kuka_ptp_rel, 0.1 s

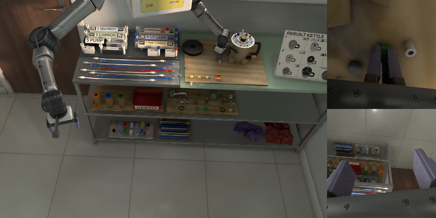R joints 33 62 -36 82 67 -87 8, 490 -539 365, 0 0 -100, 0 -100 0, 94. L joints -43 0 40 82 35 -52 -18, -75 462 28, 0 0 -100, 59 -80 0, 7. Torso joints 694. Base. Camera 1278 -337 1456, -57 17 -80, 26 97 2

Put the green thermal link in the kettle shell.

L: GRIP(4.5)
